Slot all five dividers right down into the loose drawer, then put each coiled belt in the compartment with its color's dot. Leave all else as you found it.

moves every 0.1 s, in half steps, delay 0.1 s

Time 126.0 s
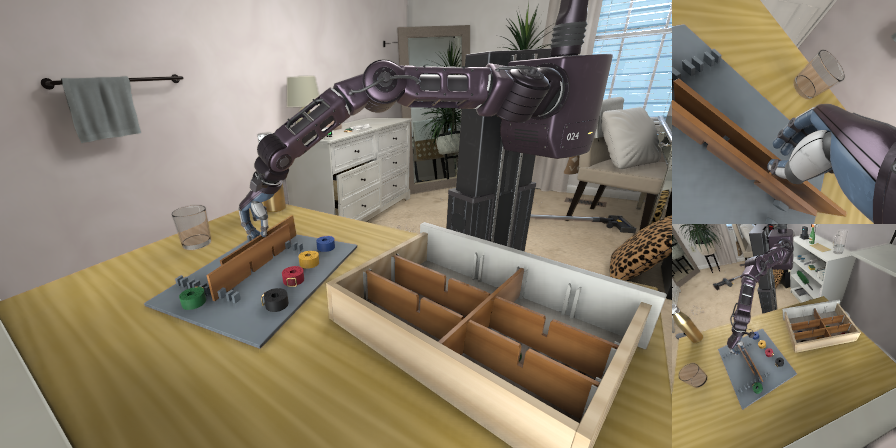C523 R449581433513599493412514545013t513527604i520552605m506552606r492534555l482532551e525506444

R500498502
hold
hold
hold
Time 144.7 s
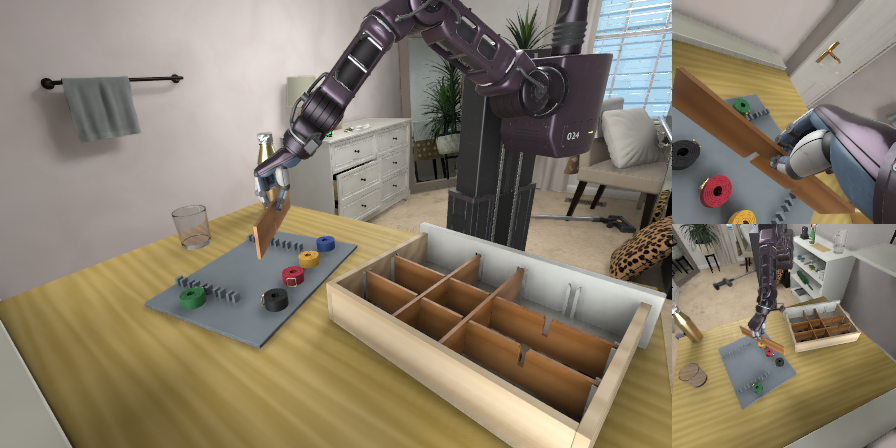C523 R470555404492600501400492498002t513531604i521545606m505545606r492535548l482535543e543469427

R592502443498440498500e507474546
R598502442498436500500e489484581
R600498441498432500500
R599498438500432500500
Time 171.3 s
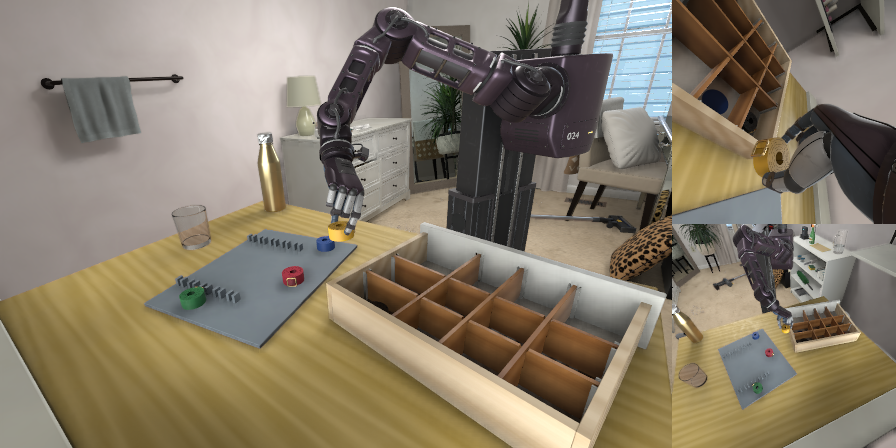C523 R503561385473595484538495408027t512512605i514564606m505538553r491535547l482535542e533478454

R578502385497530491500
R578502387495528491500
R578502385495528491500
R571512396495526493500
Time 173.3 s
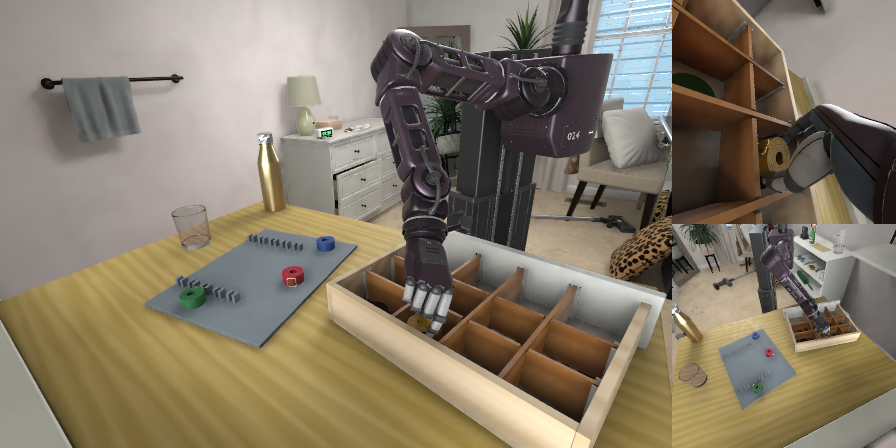C523 R527586348477597488506489401027t512512605i512564605m505538553r492536547l482535542e531497423

R504532501t501512498i501490498
R502518500t500504500i500496500
Rt500499500i500501500
Rt500497500i500503500
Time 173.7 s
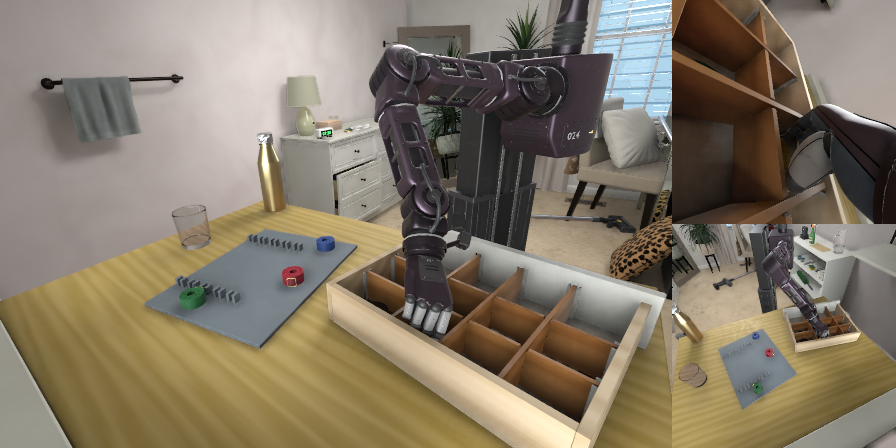C523 R527590348477597488506489401028t512511605i512565605m505538553r492536547l482535542e530501422

Rt501496500i500503500
Rt501497500
hold
Rt501498500i500502500
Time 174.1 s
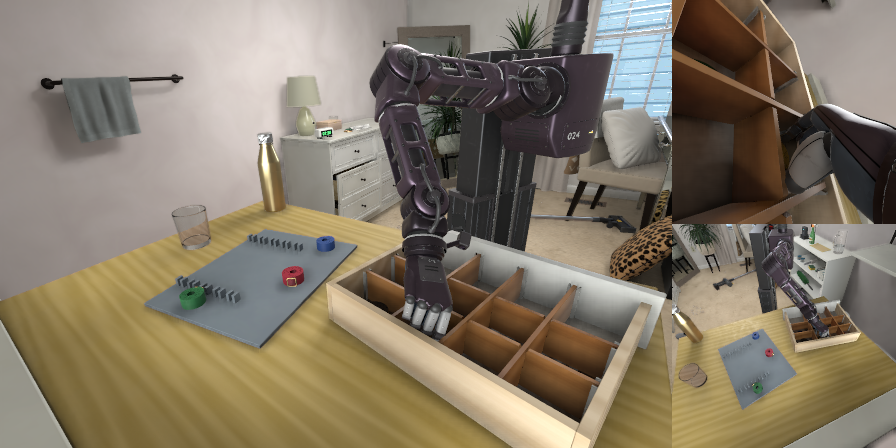C523 R527590348477597489505490401031t512509605i512567606m505538553r492536547l482535542e530501422

Rt501497500
Ri501502500
Rt502497500
R504500501i501502500
hold
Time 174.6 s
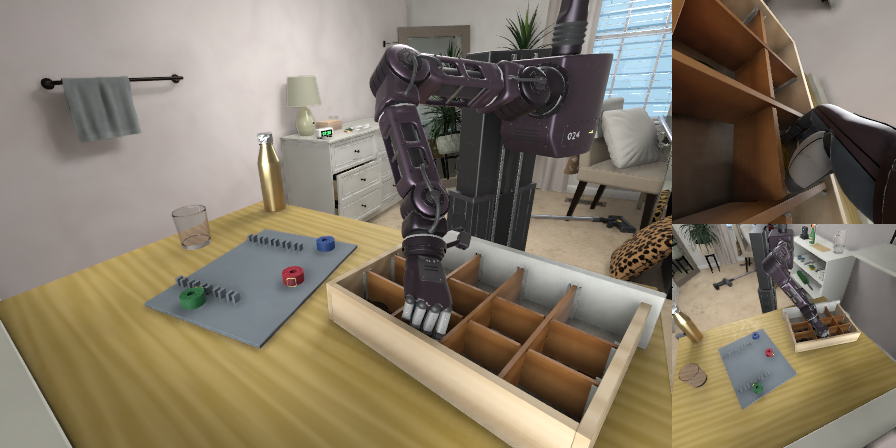C523 R527590348477597489505490401033t512508605i513568606m505538553r492536547l482535542e530501422

Rt501498499i500503499
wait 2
R504498501t501496500
Ri500504500
R504496501
R506488501i500504500
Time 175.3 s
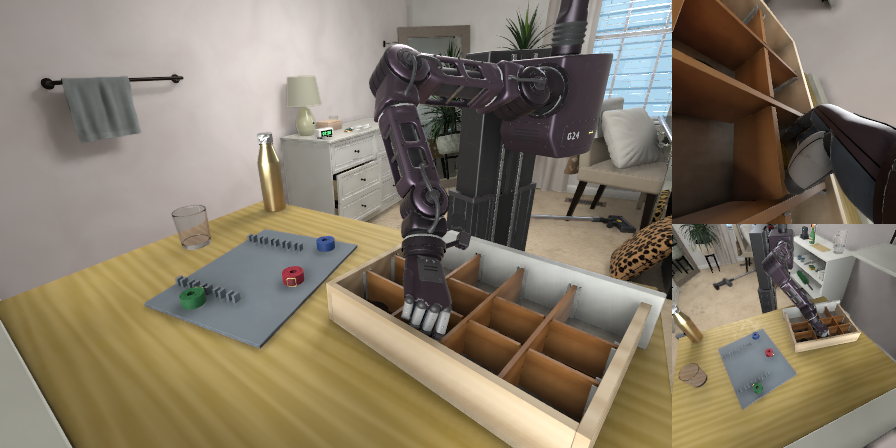C523 R527590348477597489505490401032t513508605i512568605m505538553r492536547l482535542e530501422

R506474501t500496500i500504500
R504454501
R502430500t499492499i500508500m500499504r500500501l500500502
R500404500t499494499i500505500m500498506r500498505l500499503
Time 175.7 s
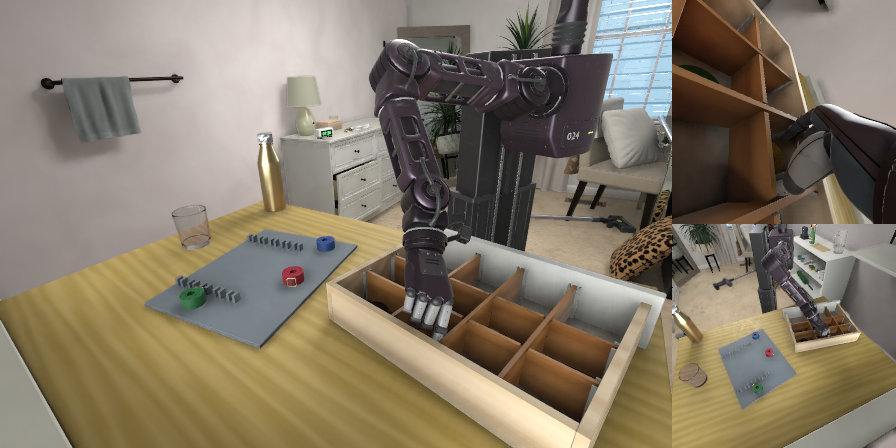C523 R527584348477597488505489401037t514505605i512572605m505538553r492536547l482535542e531495423

R488398514500506502500t499497500i500502500m500498506r500499504l501498505
R465410541499518506500t499501500m500500505r500498506l500499503
R439436567499530508500t500503500m500501504l501498503
R420464585498538512500t500503500m500501503r500499504l500499502
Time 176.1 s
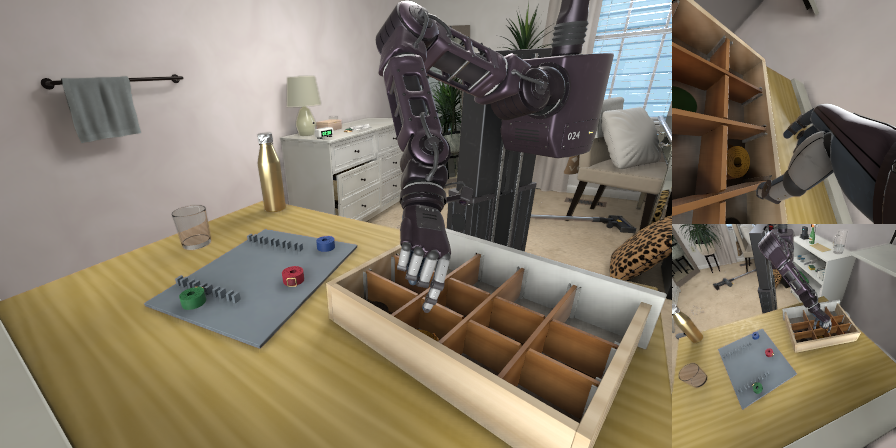C523 R523567353474596490499489401042t512501604i512575605m505536560r492534552l482534547e535479430

R409486591500540512500r500500502l501499502e501478549
R407498593504542513500m500500501e502484537
R407502591507542509500r500500501l500500501e504486525
R409506591509542507500l500500501
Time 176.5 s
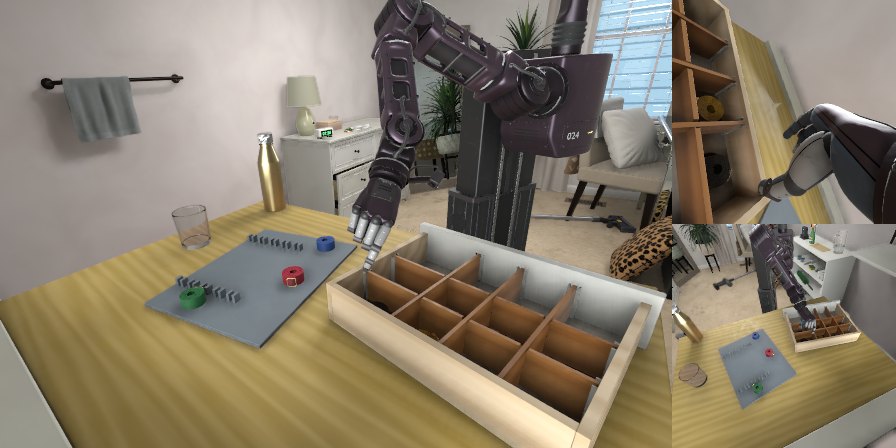C523 R505564370465594498473489404040t513504604i512575605m505536562r492534555l482532549e535476439

R409510591510542504500
R407516593510542500500
R407524591510542498500
R409530589511540496500
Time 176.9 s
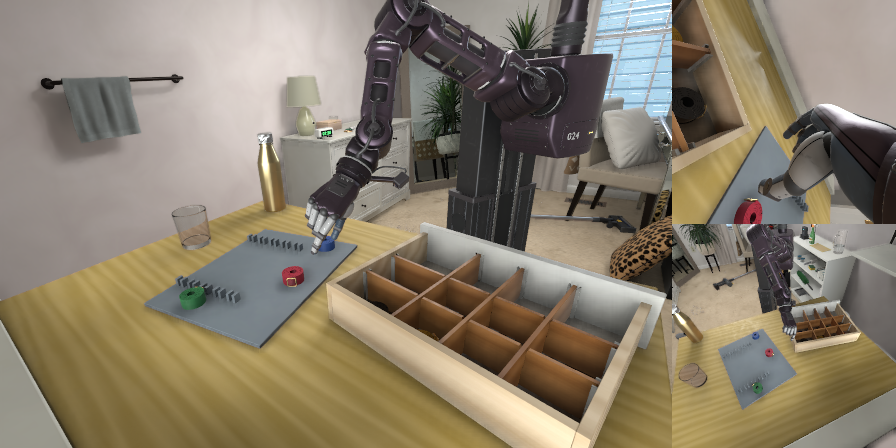C523 R487567388466593513448493415040t513504604i512575605m505536562r492533556l482532550e535476440

R424544575509534495500
R445564554507524497500
R469572532504514499500
R488564512
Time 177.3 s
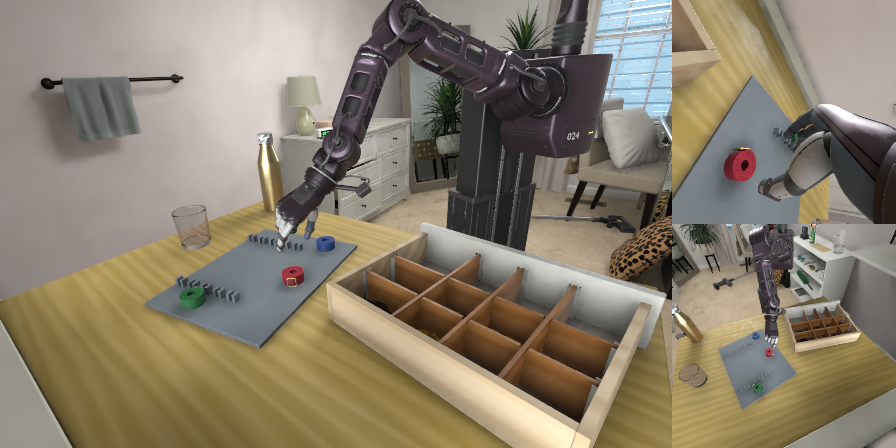C523 R473576402473593524432499427040t513504604i512575605m505536562r492534556l482532550e531484437

R500540502
hold
hold
hold
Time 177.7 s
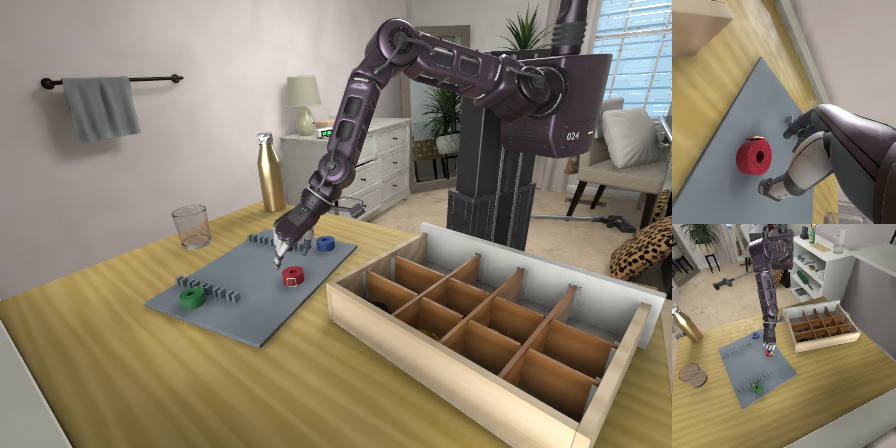C523 R472583403473593525431500428040t513504604i512575605m505536562r492534556l482532550e530488437

hold
R502508498
R502518498
R502524500
R502526500
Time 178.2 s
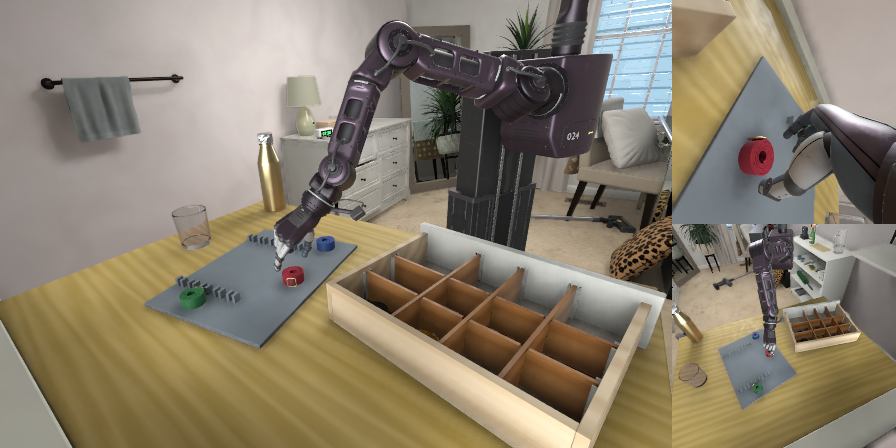C523 R472586403473593525431500427040t513504604i512575605m505536562r492534556l482532550e529491437

R502524500
R504522499t500505500i500494500
R504514499
R502506498t500505500
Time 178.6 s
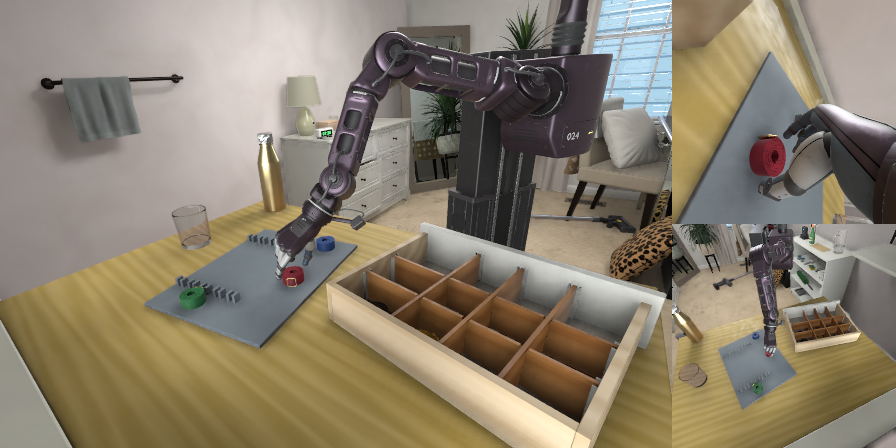C523 R472590403473593525431500428036t513506604i512572605m505536562r492534556l482532550e528494436

R502502500t500504500i500495500
Rt500504500i500495500
Rt500504500i500495500
Rt500499500i500499500
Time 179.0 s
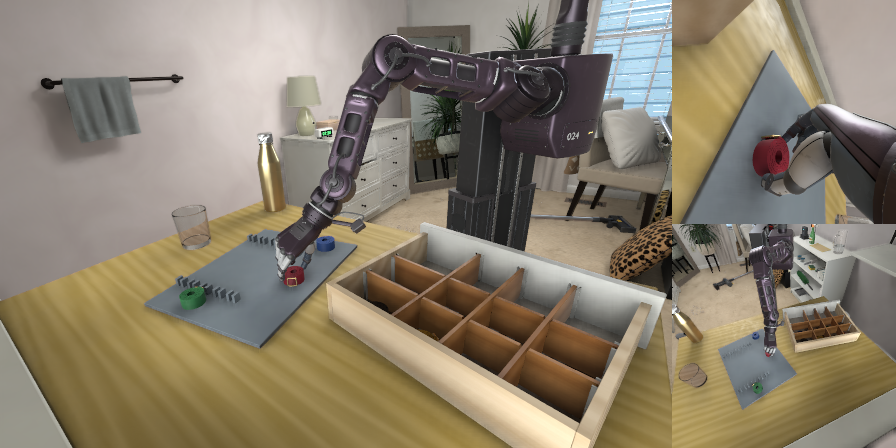C523 R472591403473593525431500428029t512510604i512566605m505536562r492534556l482532550e528495436

Rt501505500i501495500r500500499
Rt501510499i501490499m500500498r500500498l500501498
Rt501515498i502487498m500500497r500500497l501500498
hold
Rt501515498i502486497m500500497r500500498l501500498
R504490499m500500497r500500498
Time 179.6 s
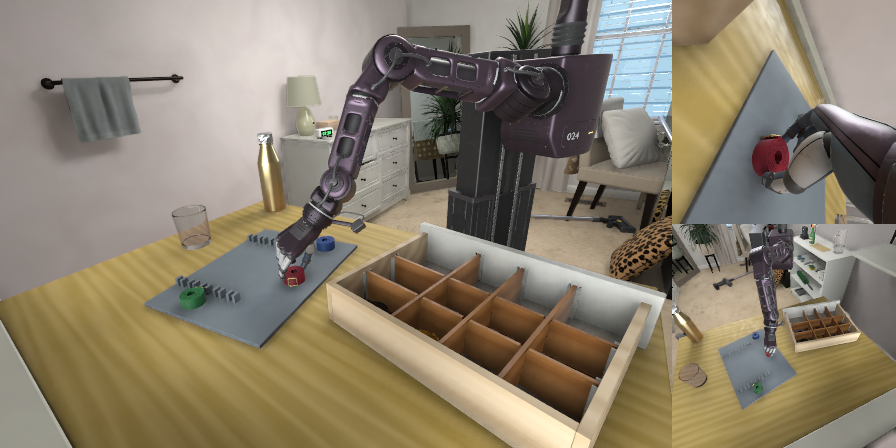C523 R472591403473593525431500428027t513512604i513565605m505536559r492533553l483533547e528495436

R504476499i501486498r500500498l500500498
R502448500m500500497r500500498l500500498
R502418500
R507394495m500500498r500500498l500501498
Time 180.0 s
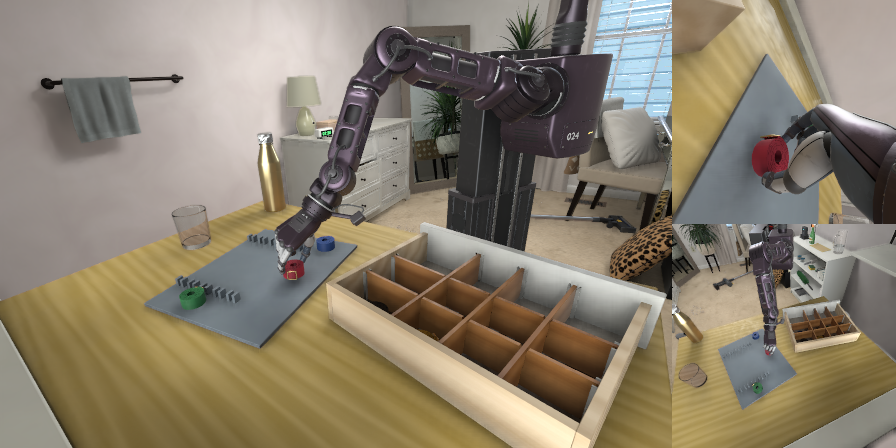C523 R472583403473593525431500428027t513512604i513565605m505537556r492533550l482533545e530488437

R519380483500496500500m500500498r500500498e551404471
R541392460498488500500e556412468
R569426434498480500500e547436473
R588460412498474498500m500501499r500501499l500501499e531462481
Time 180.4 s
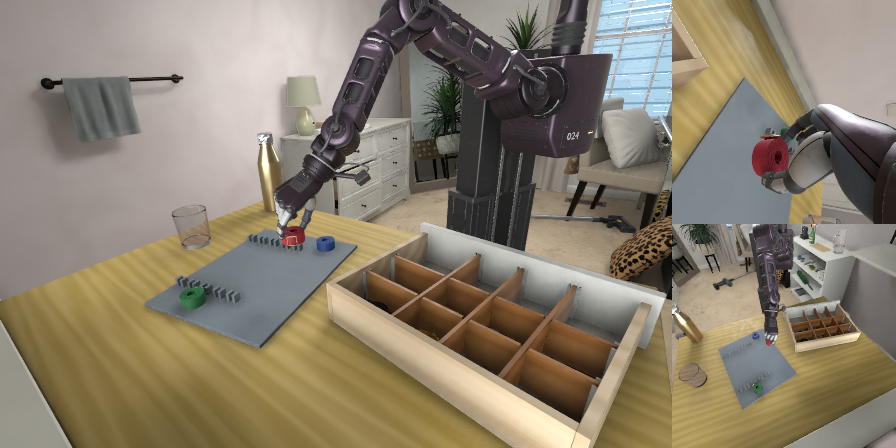C523 R478563396471593523436499423027t513512604i513565605m505537554r492533549l482534544e539471433

R598484404498470500500e519480481
R598494402496470499500
R600498400496468499500
R600496400496468497500r499501499
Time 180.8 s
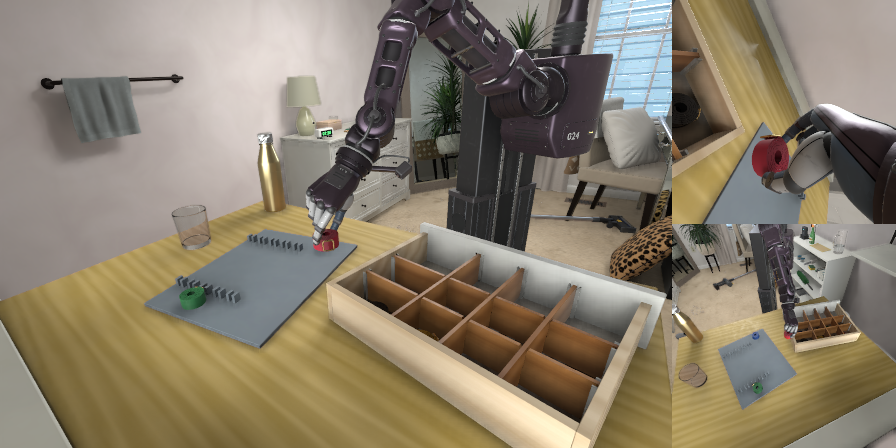C523 R496561378468593515452498412027t513512604i513565605m505537553r492534548l482535543e543468428

R600498402496468497500
R598498402495470495500
R598500404495470495500
R598500404495470495500e520510446
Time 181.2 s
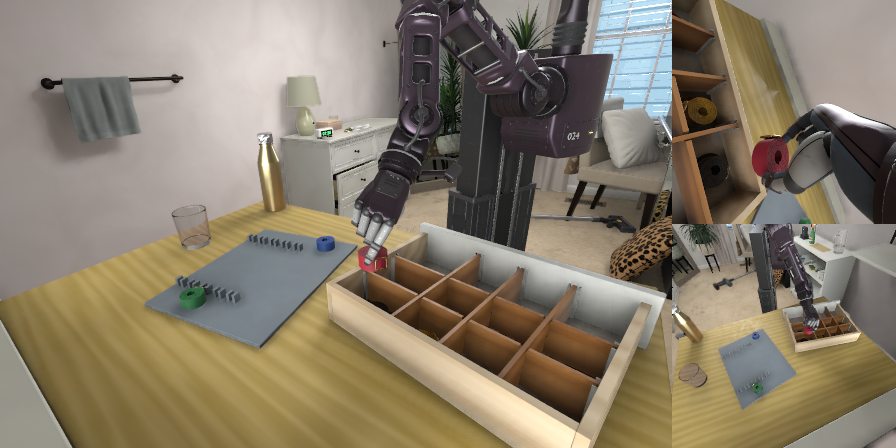C523 R515561359468594507471497405027t513512604i513565605m505537553r491535547l482535543e545469421

R598500402497468495500e525512441
R598500400497468493500e528514438
R598500400495468491500e530518438
R596500401495470491500e536518435
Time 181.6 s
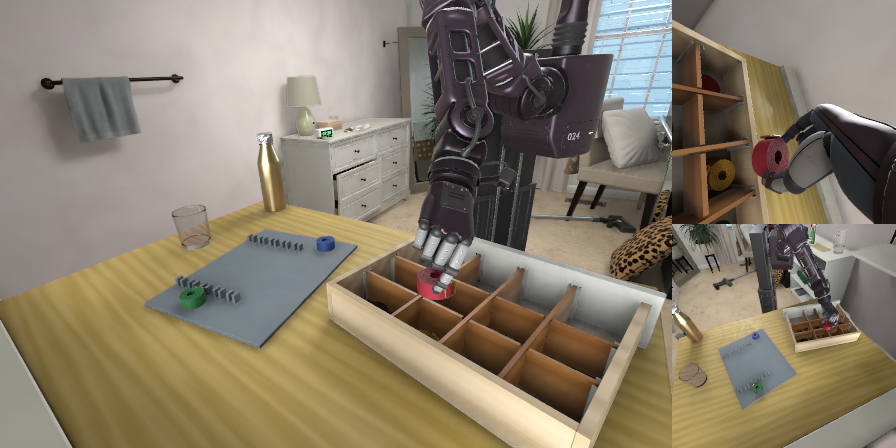C523 R533561340471596499490496401027t513512604i513565605m505537553r491535547l482535543e551471409

R596500401495468491500e547520430
R591510409497470491500e543530434
R577528423497474493500e529544442
R553542445497484495500e507552457
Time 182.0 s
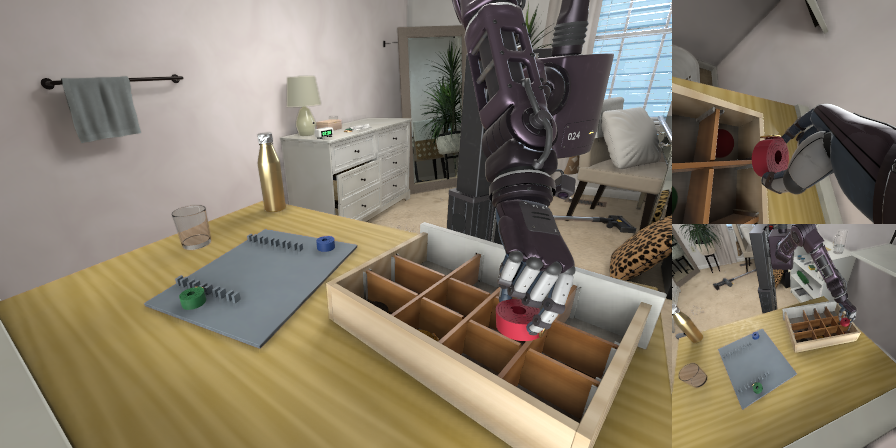C523 R551564322476597493509495401027t513512604i513565605m505537553r491535547l482535543e560476397

R525544471498492498500e488550476
R507532493e479538493
R500516502e484522500
Re494508501
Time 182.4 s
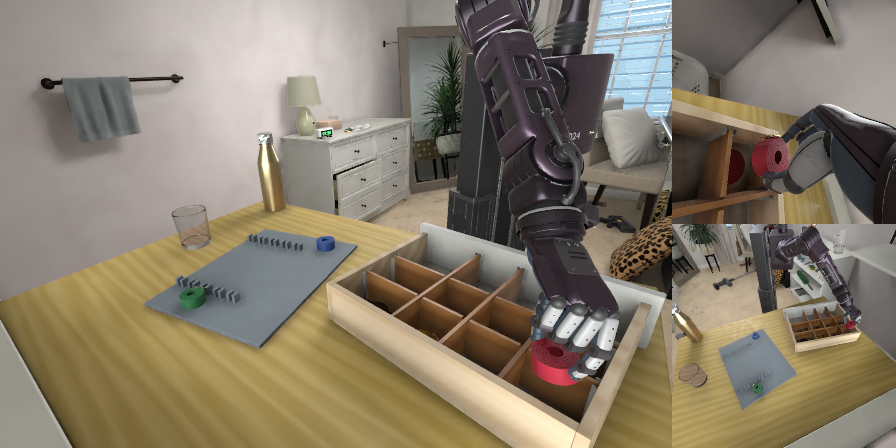C523 R554571318478597491513494401027t513512604i513565605m505537553r491535547l482535543e558483393

hold
R502498502498500500500
hold
hold
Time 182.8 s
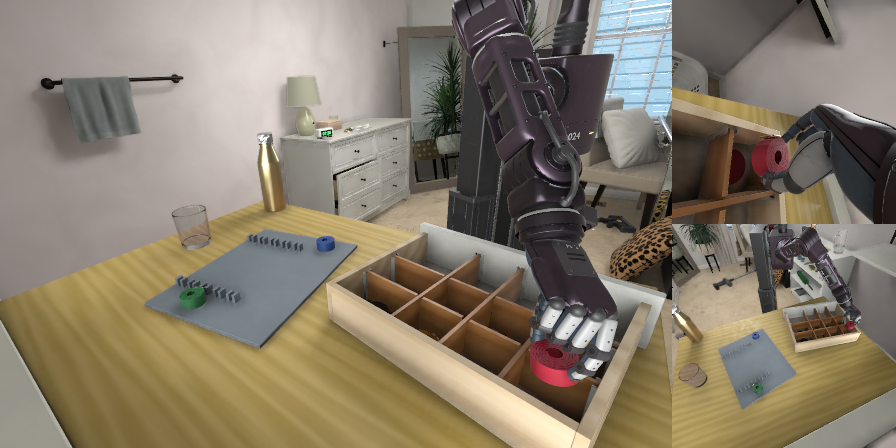C523 R554571318478597491513493401027t513512604i513565605m505537553r491535547l482535543e557483394

R499514504t502515498r500501500
R499532504500498500500
R499554504
R500564502
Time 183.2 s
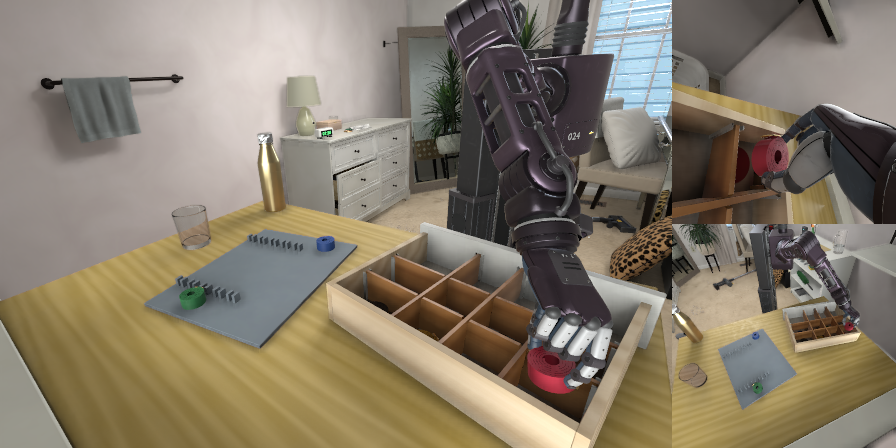C523 R554576319478597491513493401027t514512604i513565605m505537553r491536547l482535543e554488394

R502566502
R502558502
R502544502
R502532502500500500500t501511499i501489498
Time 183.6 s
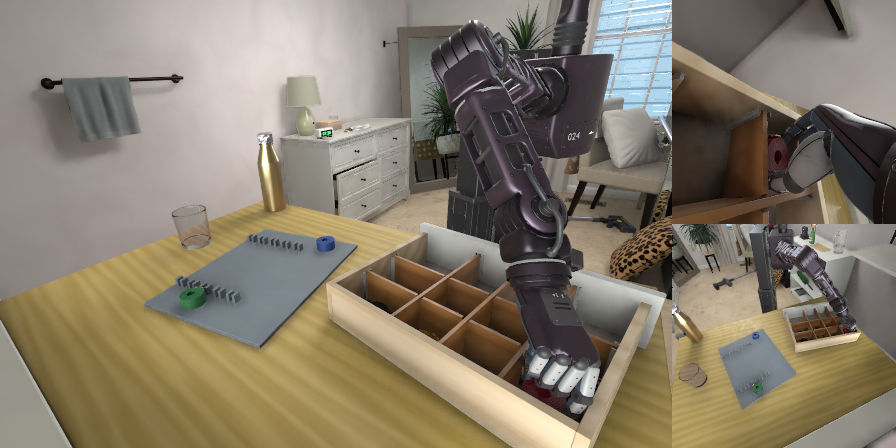C523 R553588319478597491513494401027t514512604i513565605m505537553r491536547l482535543e551499393

R502518502t500504500i500496500
Rt500499500i500501500
Rt500497500i500504500
hold
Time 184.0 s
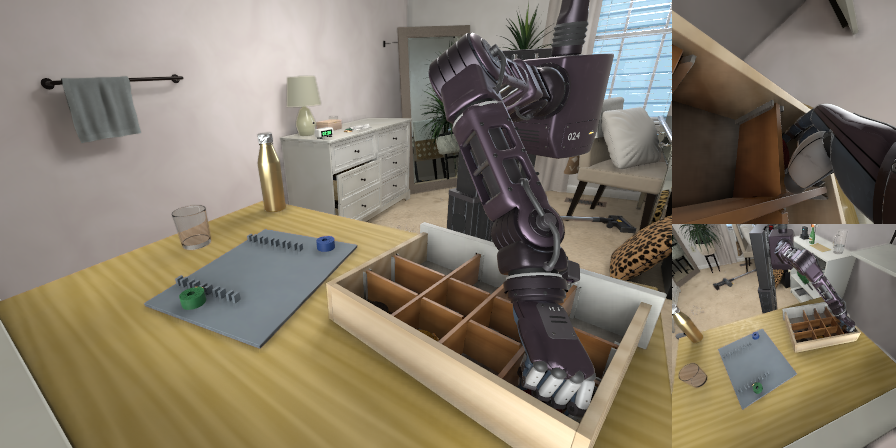C523 R553590319478597491513494401030t513510605i513567606m505537553r491536547l482535543e551501392

hold
hold
Rt501498500
hold
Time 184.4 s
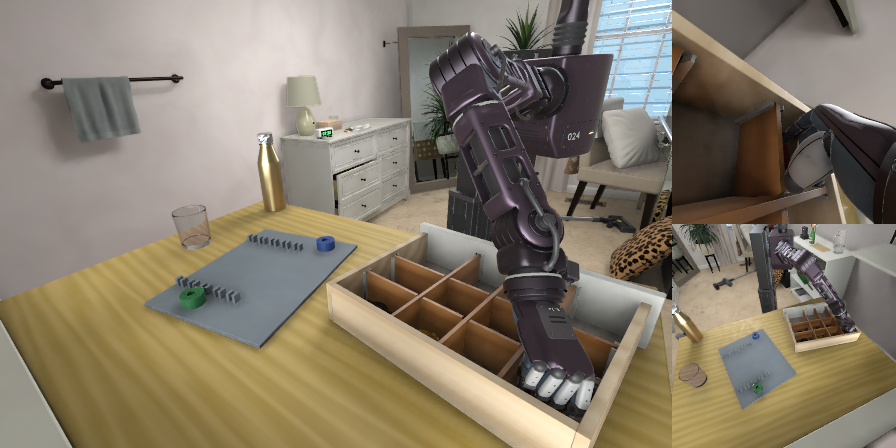C523 R553590319478597491513494401031t513510605i513567606m505537553r491536547l482535543e551501392

R502498500t501497500
R502496500
Ri500502500
Rt501497499i501503500
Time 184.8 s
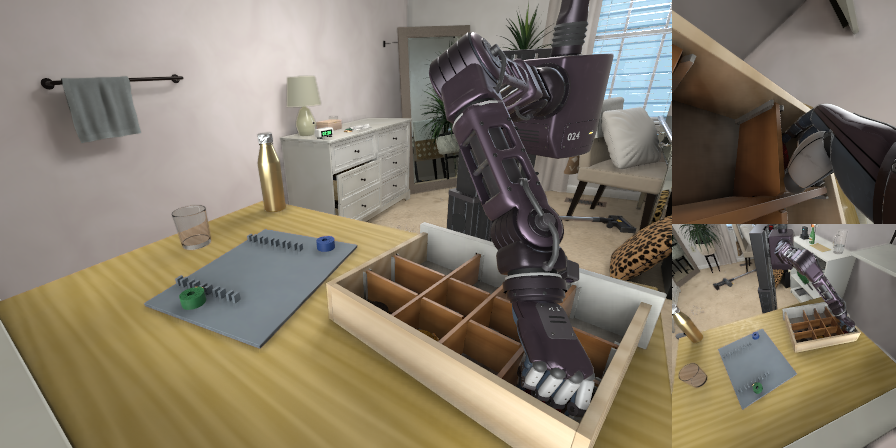C523 R553590319478597491513494401031t514509605i513567606m505537553r491536547l482535543e551501392

hold
hold
R504498503t500496500
R504494503i500504500e507494495
R504486503t500495500i500504499e509486495
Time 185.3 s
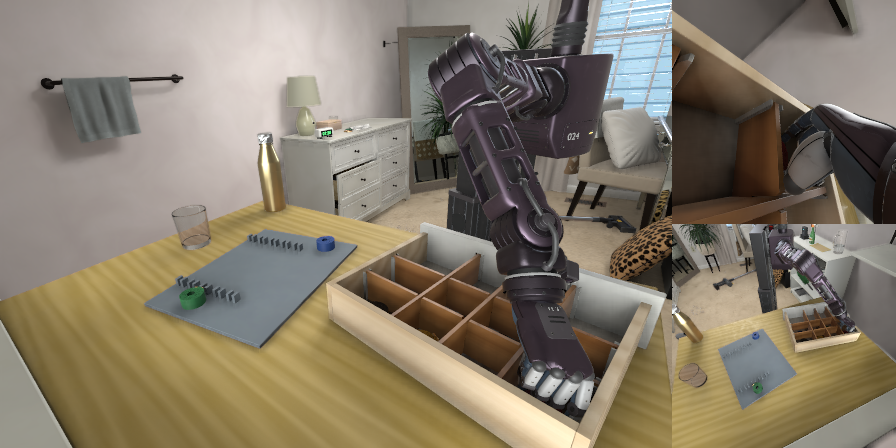C523 R553590319478597491513494401031t514510604i514567606m505537553r491536547l482535543e551501392

R504470503e508474499
R504450503t499495499
R504422501t498489499i500512499m500499503r500500501l500500502
R504396503t496489499m500500505r500498505l500499503
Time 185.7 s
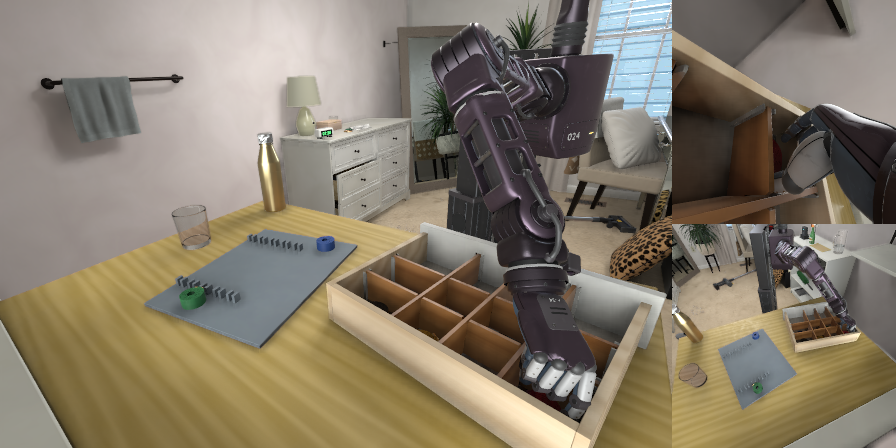C523 R554584319478597491513493401034t516507604i513570605m505537553r491536547l482535543e553493393

R488392523500510502500t497495500i499505500m500500506l500498505
R466414562500528502500t499502501i499498501m500500505r500499503
R446448599499546504500t500505501m500500504r500500502l500500503e469440572
R437476620499554504500m500500503r500500502l501500501e458460576
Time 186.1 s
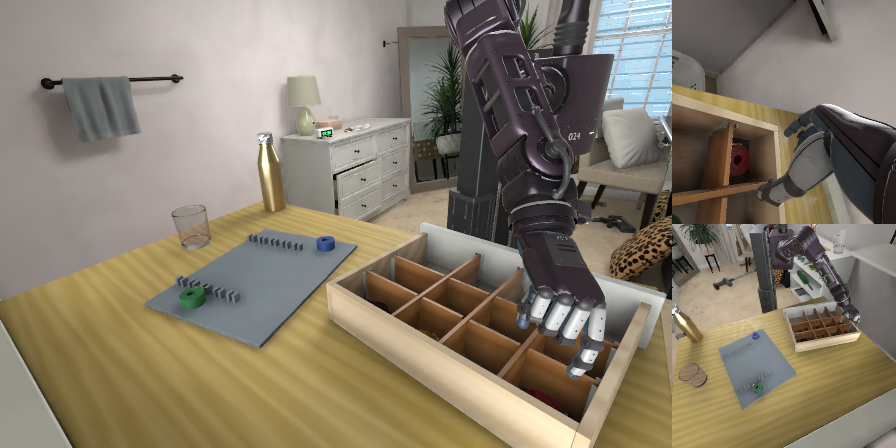C523 R550566325477597492503493400044t512501604i513576605m505537560r491534552l482533548e553477402

R434490623499558506500m500500502r500499502l501500501e465470569
R436496626501558506500r500500502l501500501e474472563
R436496624501558506500r500500502l500500501e486472552
R434496623503558507500l500500501e493472545
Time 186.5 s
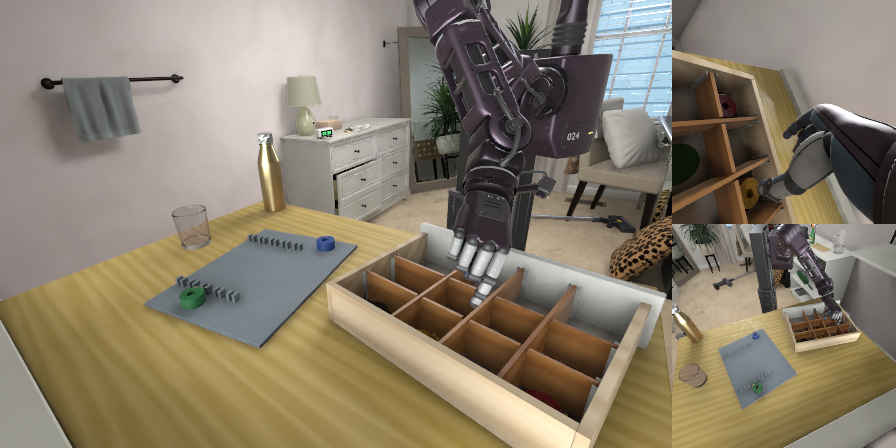C523 R537564348473596501467492406040t513504605i512575606m505537562r492534554l482533549e547472415

R434498623503560505500e498474540
R434500623503558505500e501476535
R434502623504558503500e501480531
R430504625506560503500e502482529
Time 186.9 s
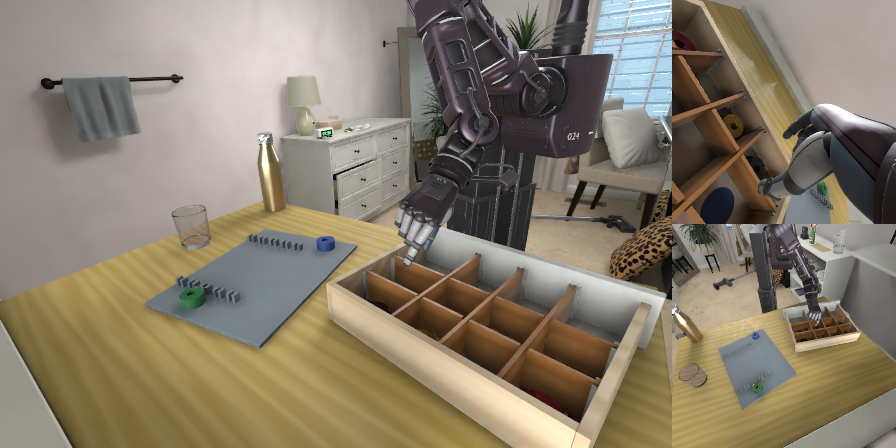C523 R525564372473596512435491424040t513504605i512575606m505537562r492534555l482533550e546467423

R432506623506558501500e500488524
R432508623504558499500e499492520
R432510623504558499500e497494518
R430512623504558499500e494500515
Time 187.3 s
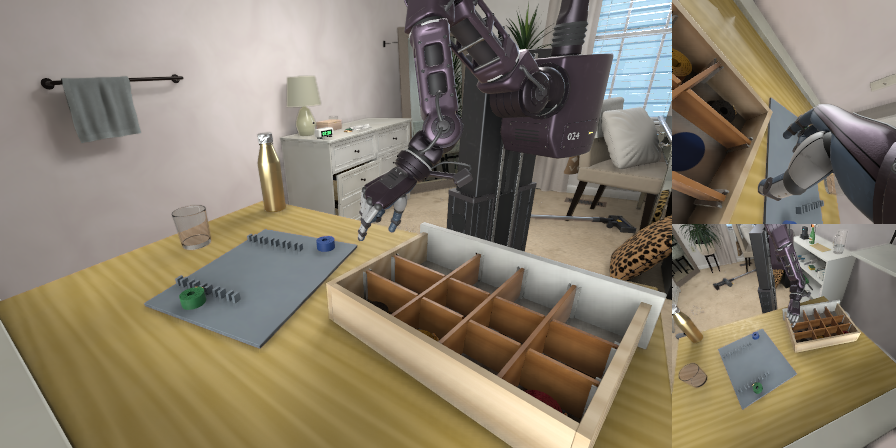C523 R512565395481595523412494454040t513504605i512575606m505537562r492534555l482533550e546465428

R430514623505558497500e492506513
R430514623503558496500e489510508
R432514623503556494500
R432518623501556494500
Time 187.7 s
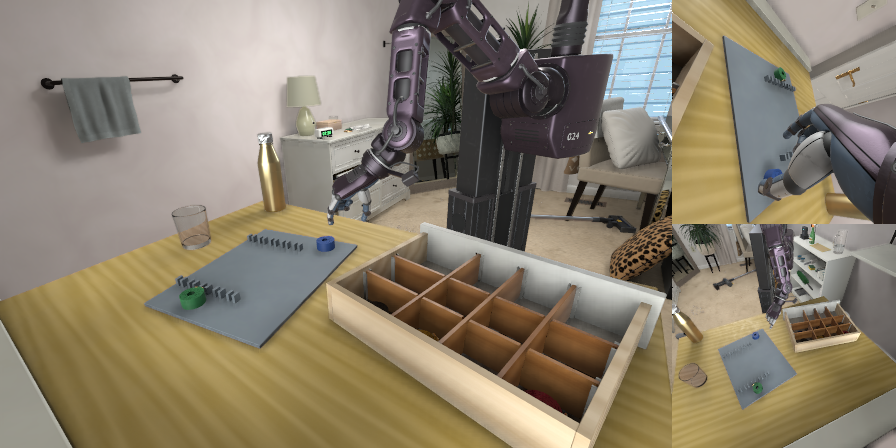C523 R499568419494595530401497489040t513504605i512575606m505537562r492534555l482533550e544466431

R439532608501550496500
R453558582500538498500
R472570550502524498500
R488564523
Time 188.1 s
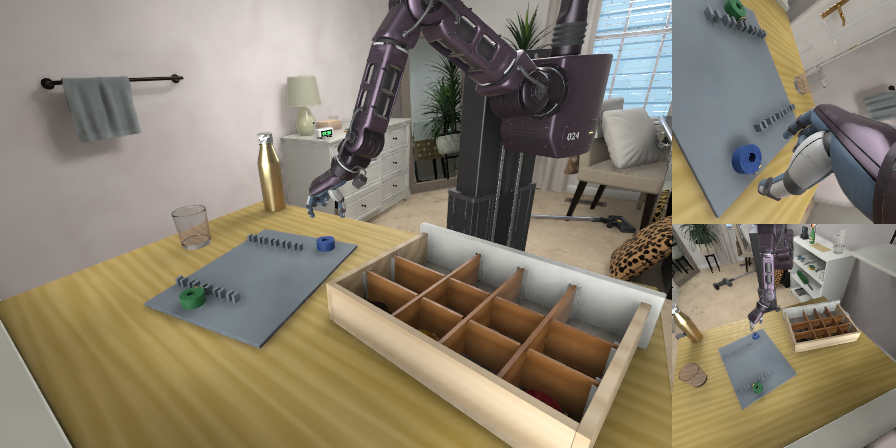C523 R489576438506595529402501519040t513504605i512575606m505537562r492534555l482533550e538475430

R499540506
R504518499
hold
hold
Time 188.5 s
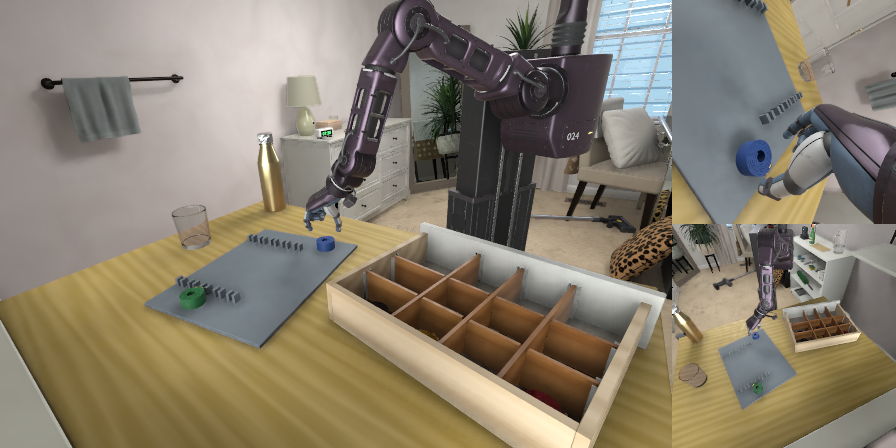C523 R488583439507595530402501522040t513504605i512575606m505537562r492534555l482533550e535480429

hold
R502508500
R502516500
R504524501
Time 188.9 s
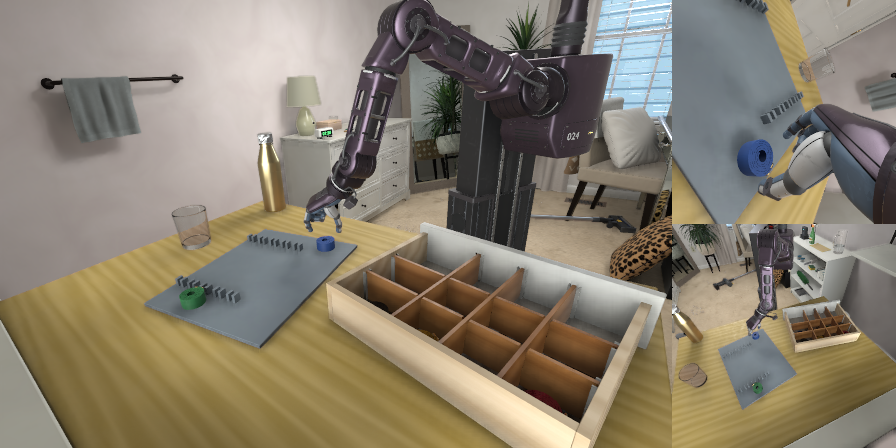C523 R488585439507595530402501522040t513504605i512575606m505537562r492534555l482533550e535481429

R502526498
R502526498
R502522498t500504500i500496500
R504514501
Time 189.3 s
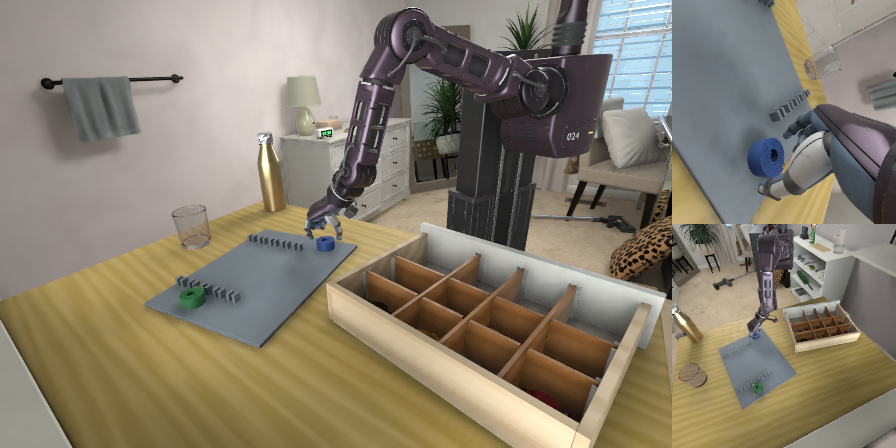C523 R488590439507595530402501522039t513504605i512574606m505537562r492534555l482533550e533485428

Rt500504500
R502500500t500504500i500496500
Ri500496500
Rt500503500i500496500
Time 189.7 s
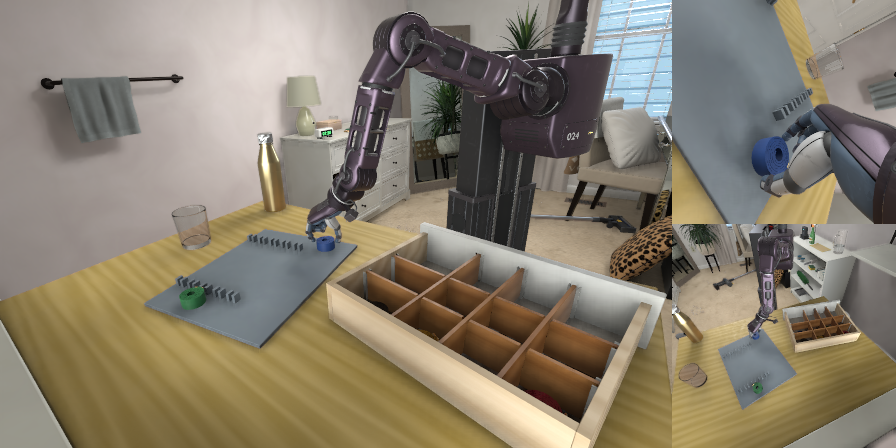C523 R488591439507595530402501522031t513509605i512569606m505537562r492534555l482533550e533486428

Rt500504500i500495500
Rt500504500i500495500
Rt500499500i500498500
Rt500504499i500495499
Rt500510499i501490499m500500498r500500498l500500498
Rt501515498i502487498m500500497l501500498
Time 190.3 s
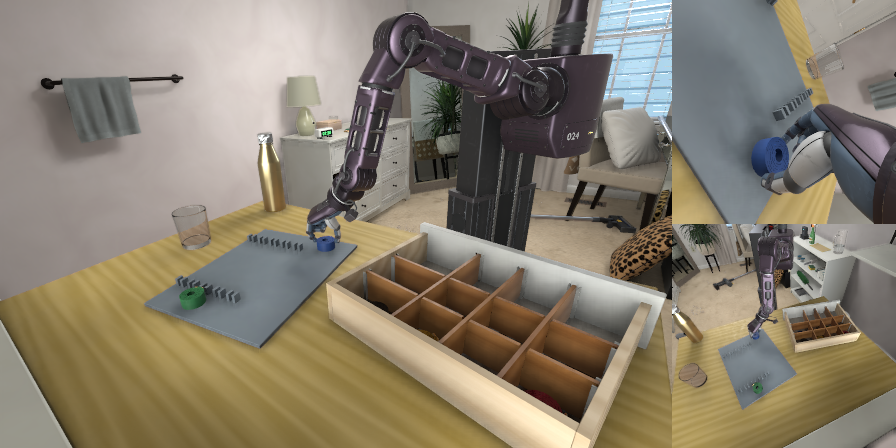C523 R488591439507595530402501522028t513510604i512565605m505537562r492534555l482533550e533486428

R504490501r500500497
R504474501t501516498i501486497m500500497l501501498
R502444500t501515498r500500498
R502412500m500500497r500500498l500500498
